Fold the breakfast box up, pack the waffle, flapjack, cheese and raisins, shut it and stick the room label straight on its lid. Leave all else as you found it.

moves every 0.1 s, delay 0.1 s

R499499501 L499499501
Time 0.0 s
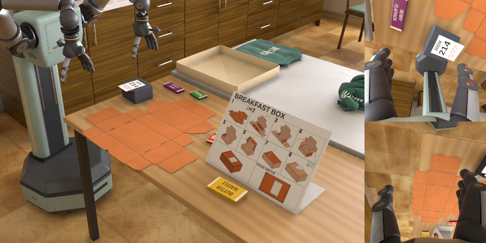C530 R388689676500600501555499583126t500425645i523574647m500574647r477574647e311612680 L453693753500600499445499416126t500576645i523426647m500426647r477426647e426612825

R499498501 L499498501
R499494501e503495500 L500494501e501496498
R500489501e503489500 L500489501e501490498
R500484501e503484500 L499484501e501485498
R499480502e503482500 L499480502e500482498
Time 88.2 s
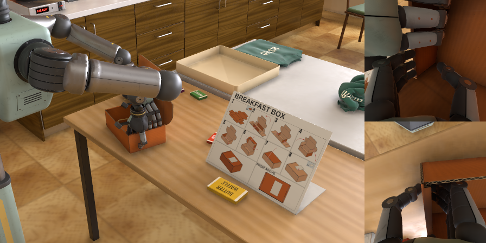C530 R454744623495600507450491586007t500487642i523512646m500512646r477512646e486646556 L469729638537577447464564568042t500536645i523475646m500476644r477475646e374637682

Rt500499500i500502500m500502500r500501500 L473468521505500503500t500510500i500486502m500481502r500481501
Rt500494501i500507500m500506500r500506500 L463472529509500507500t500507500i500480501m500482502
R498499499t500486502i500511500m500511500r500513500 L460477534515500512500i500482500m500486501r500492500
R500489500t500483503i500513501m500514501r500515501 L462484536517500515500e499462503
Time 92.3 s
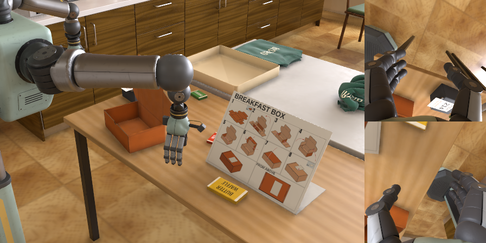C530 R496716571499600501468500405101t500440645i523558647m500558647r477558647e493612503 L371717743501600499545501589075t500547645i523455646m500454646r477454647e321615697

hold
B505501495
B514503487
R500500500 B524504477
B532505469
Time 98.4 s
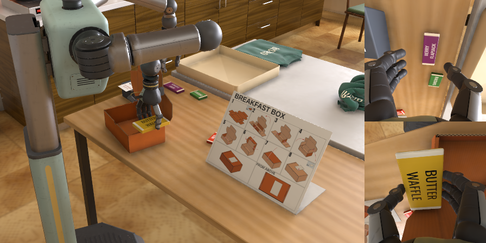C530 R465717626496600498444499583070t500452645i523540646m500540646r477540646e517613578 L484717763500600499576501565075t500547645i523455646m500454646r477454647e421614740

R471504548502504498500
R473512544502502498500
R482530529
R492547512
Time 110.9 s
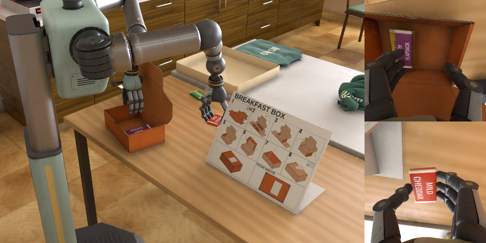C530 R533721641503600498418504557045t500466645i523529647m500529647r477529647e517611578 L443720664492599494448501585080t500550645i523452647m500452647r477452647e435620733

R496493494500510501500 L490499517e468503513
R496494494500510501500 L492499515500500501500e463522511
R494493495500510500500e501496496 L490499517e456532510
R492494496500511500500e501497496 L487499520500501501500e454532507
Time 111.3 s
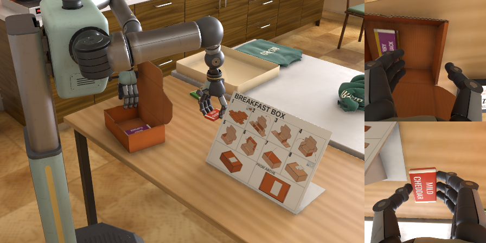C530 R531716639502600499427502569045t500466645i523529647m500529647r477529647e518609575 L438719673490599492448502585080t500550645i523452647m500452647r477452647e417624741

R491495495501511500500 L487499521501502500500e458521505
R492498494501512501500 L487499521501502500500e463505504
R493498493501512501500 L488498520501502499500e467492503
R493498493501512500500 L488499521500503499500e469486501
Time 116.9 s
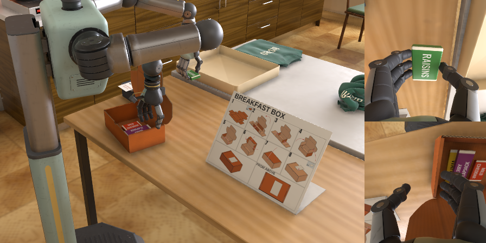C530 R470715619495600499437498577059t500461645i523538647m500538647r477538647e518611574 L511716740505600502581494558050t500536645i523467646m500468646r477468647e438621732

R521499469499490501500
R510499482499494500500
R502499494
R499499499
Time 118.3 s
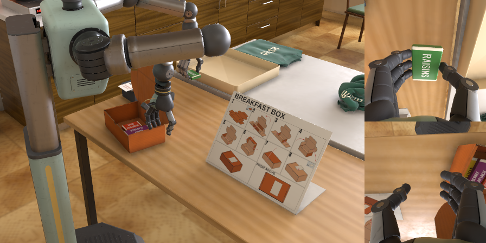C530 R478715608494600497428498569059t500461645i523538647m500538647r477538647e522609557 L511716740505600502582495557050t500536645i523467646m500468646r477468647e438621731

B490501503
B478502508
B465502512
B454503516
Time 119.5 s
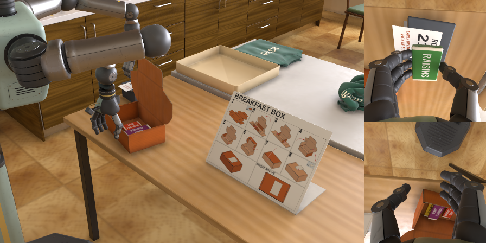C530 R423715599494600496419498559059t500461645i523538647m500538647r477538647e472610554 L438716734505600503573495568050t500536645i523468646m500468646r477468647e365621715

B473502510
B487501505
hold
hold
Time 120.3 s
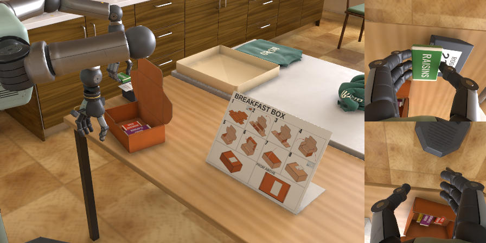C530 R415715597494600496418497557059t500461645i523538647m500538647r477538647e466610554 L426716732504600503572495570050t500536645i523468646m500468646r477468647e355621712

hold
hold
R518496500501495500500t500502500i500498500m500498500r500498500 L498500484499490500500
R535492500501490501500t500506500i500494500m500494500r500494500 L495499468499479501500e497498500
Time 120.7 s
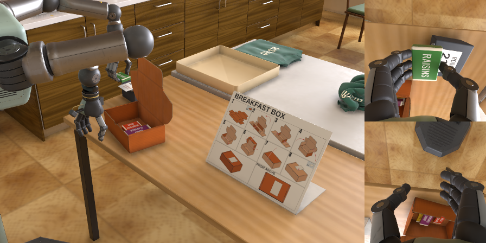C530 R414715597494600496418498557059t500461645i523538647m500538647r477538647e465609554 L426716732504600503572495570050t500536645i523468646m500468646r477468647e355621712

R546489500502487501500t500509500i500491500m500491500r500491500 L493499460499474501500
R553487500503484501500t500511500i500489500m500489500r500489500 L495499457498473501500e502493499
R556487502502483501500t500502500i500499500m500499500r500499500 L495501457498472501500
R556487503502484501500t500506498i500497499m500497499r500497499e499488480 L498501458498472501500e509494496
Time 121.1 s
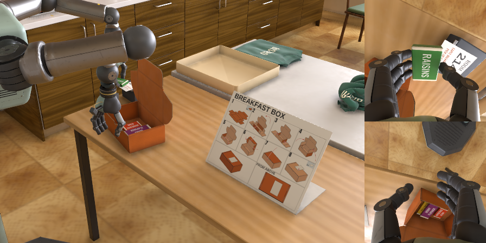C530 R433711598493600498409495540044t500468645i523530647m500530647r477530647e467605540 L424717717502600502543497590050t500536645i523468646m500468646r477468647e353620713

R556487503502484501500t500503500i500498500m500498500r500498500e498487486 L501502458498471501500e514497495
R554488502502484501500t500505500i500495500m500495500r500495500 L505500458498471501500e517497493
R544490501502487500500t500504500i500496500m500495500r500495500 L510500458499472501500e522501491
R532492501502490500500t500504499i500499500m500498500r500498500 L515500458499473501500e527499487
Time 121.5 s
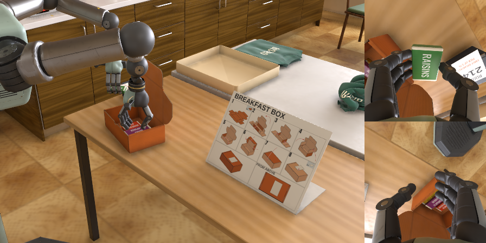C530 R460705600492600500401492515035t500473645i523526646m500526647r477526647e467599532 L425718697500600500497500600050t500536645i523468646m500468646r477468647e360618710

R517495500501494500500t500509498i500496499m500496499r500496499 L521501454499473500500e533498482
R505498500t500501500i500499500m500499500r500499500 L526501453500474500500e538501478
Rt500504500i500498500m500497500r500497500 L528503453501479501500e542503472
Rt500497501i500500501m500500501r500500501 L529509455501484501500e543505466
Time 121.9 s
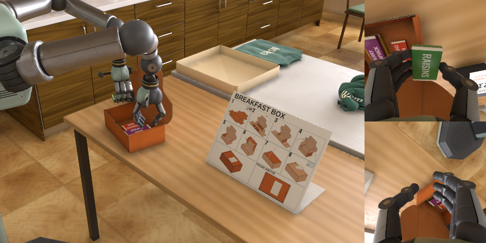C530 R467704600491600501401491507027t500478644i523523646m500523646r477523646e467598532 L436718677500600500459500591050t500536645i523468646m500468646r477468647e375618701

Rm500501500 L522525467501490500500e533515471
Rm500501500r500501500 L513540480500495499500e523523478
L504544492e514528485
L500536499e504528492
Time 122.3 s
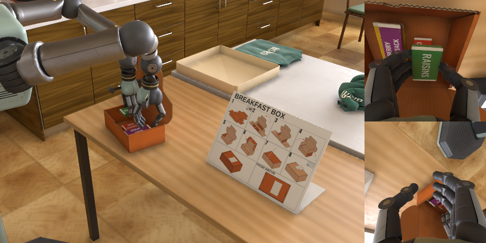C530 R467704600491600501401491507029t500476645i523523647m500523647r477523647e467599532 L444729665499600501448499585050t500536645i523468646m500468646r477468647e385623692

L498526501
L498517500
L499508500
hold
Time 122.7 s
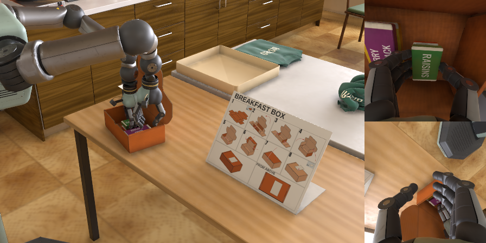C530 R467704600492600501401492507029t500476645i523523647m500523647r477523647e467598532 L444741665499600500448499585050t500536645i523468646m500468646r477468647e386632689

hold
L498500500500500500500
hold
hold
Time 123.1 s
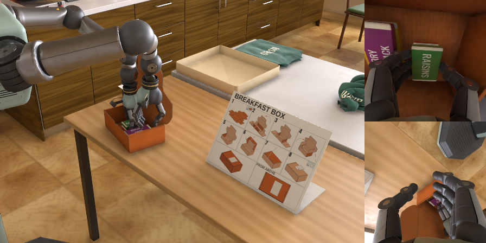C530 R467704600492600501401492507029t500476645i523523647m500523647r477523647e467598532 L444742665500600501448499585050t500535644i523467646m500468647r477468647e386633689

hold
hold
R498499501
hold
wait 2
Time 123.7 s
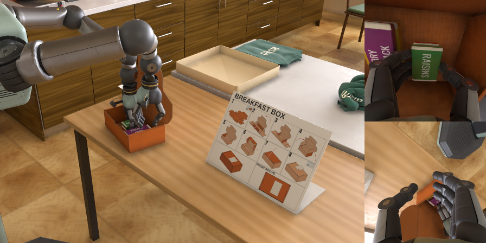C530 R467704601492600501401492507029t500476645i523523647m500523647r477523647e467598533 L444742665500600501448499585051t500536644i523467646m500467647r477467647e386633689

Lt500494499i500504499m500504499r500504499
Lt500499500i500501500m500501500r500501500
Lt500501500i500499500m500499500r500499500
L498497500i500499500m500499500r500499500
L499485500t500501500i500499500m500499500r500499500
L499471499i500498500m500499500r500499500
L499458499t500504500i500495500m500495500r500495500
L497452500500501500500t500505500m500495500r500494500
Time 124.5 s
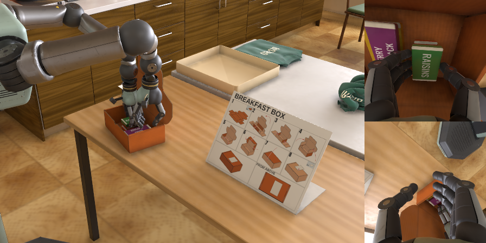C530 R467704601492600501401491507029t500476645i523523647m500523647r477523647e467598533 L444736665500600501448499585054t500538644i523466646m500466647r477466647e385629691

L490455508499506500500t500503500
L482462516497512499500r500498500
L480474518496514499500
L483483515497512499500m500499500e482486513
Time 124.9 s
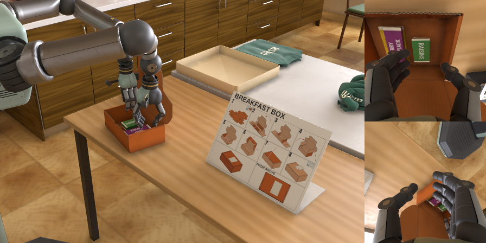C530 R467704600492600501401491507029t500476645i523523647m500523647r477523647e467598533 L440716669501600498458502591062t500541644i523461646m500461647r477461647e375617700

L490492508
L497497502500502500500
hold
hold
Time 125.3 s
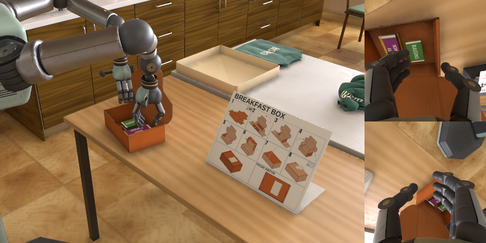C530 R467704601492600501401492507029t500476645i523523647m500523647r477523647e467598533 L436713672502600496466504594063t500541644i523461646m500461647r477461647e372614702

hold
hold
L498500501
L497500502
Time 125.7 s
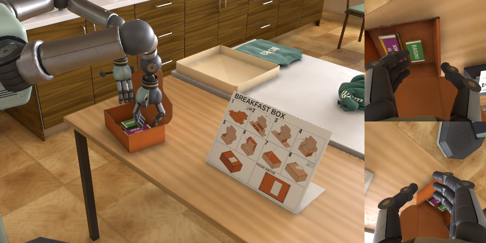C530 R467704601492600501401492507029t500476645i523523647m500523647r477523647e467598533 L436713672502600496466504594063t500541644i523461646m500461647r477461647e373614702

L497500502
hold
hold
R503491506504490499500 L496492507500512498500t500499500i500501500m500501500r500501500
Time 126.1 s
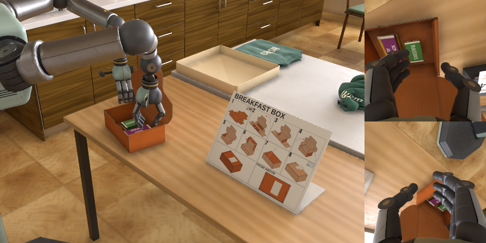C530 R467704601492600501401492507029t500476645i523523647m500523647r477523647e467598533 L436713673502600496466504594063t500541644i523461646m500461647r477461647e372615703

R508484513508480499500 L492485514499523496500t500496500i500504500m500504500r500504500
R509480516509476499500 L490482518499527495500t500492500i500508500m500508500r500508500
R509480516509476499500 L490482518499528495500t500490500i500510500m500510500r500510500
R513480518509476498500 L491482519499528495500t500488500i500511500m500511500r500511500
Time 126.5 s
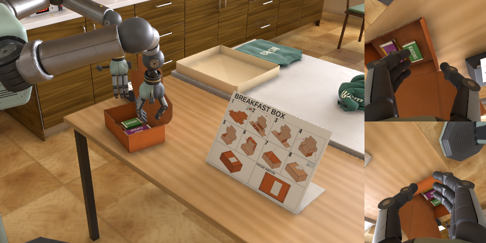C530 R470699605492599508402493483029t500476645i523523647m500523647r477523647e466596531 L433709678505600495493506600056t500538644i523465646m500464647r477464647e365611707

R518482521509478498500 L491483518499527495500t500498500i500500501m500501500r500501500
R526487527507483499500 L491483518500527495500t500496500i500502500m500502500r500503500
R531491531504489500500e497499533 L491483518500527495500t500499500m500502500e482487505
R527495527502495500500e497501534 L492483517499527495500t500496500i500506500m500505500r500505500
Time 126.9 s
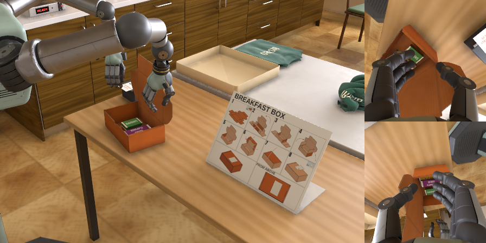C530 R478691615490598518412499452029t500476645i523523647m500523647r477523647e465594534 L430701686510599491534505594042t500531645i523471647m500471647r477471647e355607711

R521497520e497503528 L492482518499528495500t500496500m500505500r500505500
R511499509 L493482519500528495500t500496500r500503500
L499482519500526496500t500495499i500502499m500503499r500503499
R499499498 L514485520500522497500t500500501i500501500m500501500r500501500
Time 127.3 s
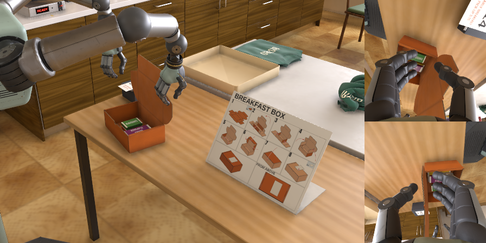C530 R488690625489598519414500448029t500476645i523523647m500523647r477523647e464594545 L427694694512598485570502572033t500527645i523476647m500476647r477476647e347601713

L528489522500517497500t500499500i500501500r500501500
L533494518500509498500i500499500r500499500
L529498512t500499500
L516499505
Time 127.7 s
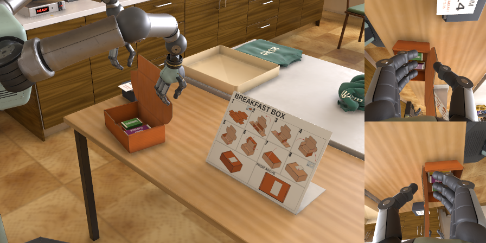C530 R488690625489598519414500448029t500476645i523523647m500523647r477523647e464594545 L438689704512598482585499552030t500525645i523477646m500477647r477477646e358599708

hold
hold
hold
hold
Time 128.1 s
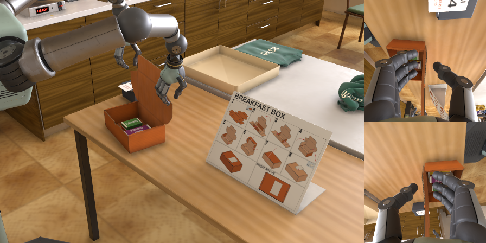C530 R487690625489598519414500448029t500476645i523523647m500523647r477523647e464594544 L441689704512598482585499553030t500525645i523477646m500477647r477477646e359599708

L501500499
R501501499
R501501498
L498499499
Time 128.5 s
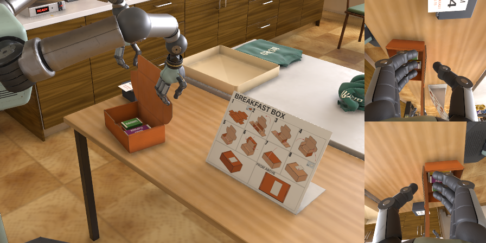C530 R488690625489598519414500449029t500476645i523523647m500523647r477523647e464594545 L441689705512598482585499553030t500525645i523477646m500477647r477477646e359600708

hold
hold
hold
R497507504t500503500i500496500m500497500r500497500 L503511493t500497500i500503500m500503500r500503500
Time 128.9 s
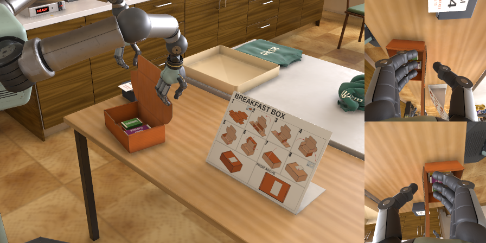C530 R488690624489598519414500449029t500476645i523523647m500523647r477523647e464594544 L441689705513598482585499553030t500525645i523477646m500477647r477477646e359600708

R495515509t500505500i500494500m500495500r500495500 L507522486t500496500i500505500m500505500r500504500
R494519511i500494500m500495500r500495500 L509527484500500501500t500496500m500505500r500504500
R495519511t500505500i500494500m500495500r500495500 L508523486t500496500i500505500m500505500r500504500
R495517510t500505500i500494500m500495500r500495500 L504513491t500496500i500505500m500505500r500504500
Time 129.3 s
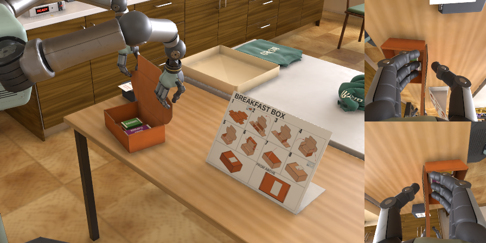C530 R486697629489598519414500449021t500480645i523517647m500518647r477518647e464597548 L444699700511598482585500553022t500521645i523481646m500482647r477480646e363604706

R494514508500499500500t500505500i500494500m500495500r500495500 L500503496t500496500i500505500m500505500r500504500
R495507505t500505500i500494500m500495500r500495500 Lt500496500i500505500m500505500r500504500
R497502501t500505500i500494499m500495500r500495500 Lt500496500i500505500m500505500r500504500
Rt500505500i500494499m500495500r500495500 Lt500496500i500505500m500505500r500505500
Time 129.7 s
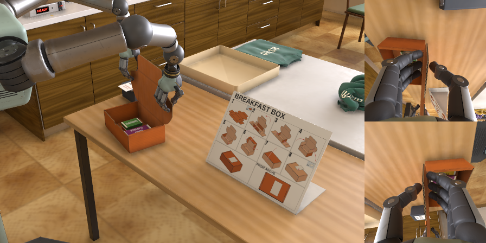C530 R485702632489598518415500448010t500485645i523511647m500513647r477513647e464601552 L445701698512598482585500553011t500517645i523487646m500488647r477485646e365606706

Rt500505500i500494500m500495500r500495500 L499499499500498500500t500496500i500505500m500505500r500505500
Rt500505500i500496500m500495500r500495500 L498499498498490502500t500496500i500505500m500505500r500505500
R499499499500502500500t500501500i500499500m500499500r500499500 L496499497497480503500t500496500i500505500m500505500r500505500e499502501
R498499498500511502500t500508496i500496497m500497498r500497498 L496499496496475503500t500496500i500504500r500505500e498505502
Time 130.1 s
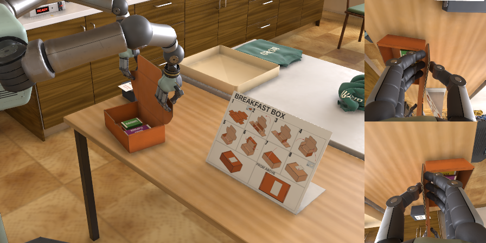C530 R485702632489598519415500448001t500489645i523506647m500507647r477508647e464602552 L444701698512598481579502561002t500513645i523492647m500493647r477490647e364606706

R496500497499521505500t500515492i500492496m500493496r500493496 L496499496496474504500t500499500i500501500m500501500r500501500
R495500497499525506500t500520489i500490495m500490495r500489495 L495500495495475504500t500492496i500503498m500504497r500505497
R495499497499526506500r500488495 L495500494494474503500t500484492i500506496m500508496r500510495
R495499497499525505500r500487494 L495500493494474503500t500479489i500509495m500510495r500514493
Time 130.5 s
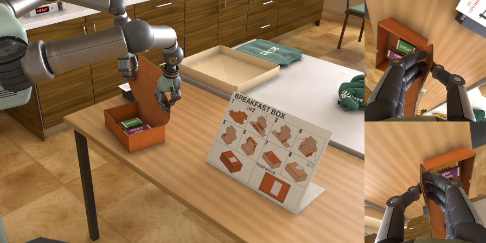C530 R483702631488597521402492480000t500491644i523504645m500507646r477509647e466605548 L443701696515597479546512588000t500511645i523497645m500495646r477489647e360610709

R494499497499526506500r500486494 L494500492493474503500t500481490i500507497r500515494
R492499496500526507500i500493497 L494500491493474502500m500511495r500515493
R491500496501526507500 L494500489492475502500i500504498
R490500497502526507500 L495500488492475502500r500516493
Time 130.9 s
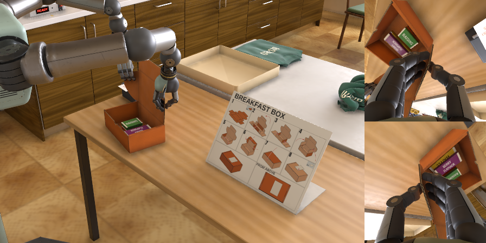C530 R480702631487596525402483514000t500491644i523503645m500507646r477510647e467608545 L441701693519595476514522597000t500510644i523500644m500495646r477489647e355613712

R490500498502525508500i500495498r500484492 L496500488492474502500
R489501499502525508500e502511487 L498501487491474502500e490509504
R489501500502526508500e502510487 L499501487491475502500
R488501502502526509500 L501501487491474503500
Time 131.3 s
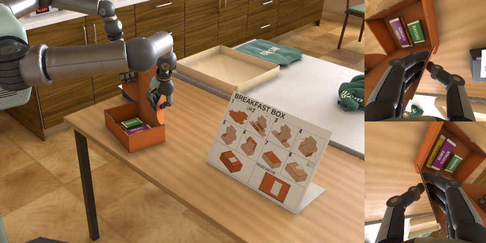C530 R476702631487594532416472547000t500492644i523503645m500507646r477510647e469613537 L440701688526593473477533591000t500509643i523498644m500494647r477489647e349617714

R488501504502526509500 L501501486492475503500
R489501506501525509500 L499503485493478500500t500484492i500507497
R488502506502525509500i500492497m500490496r500484493 L494506484496481495500
R486503505504523505500 L486512484502489487500i500510495r500513494
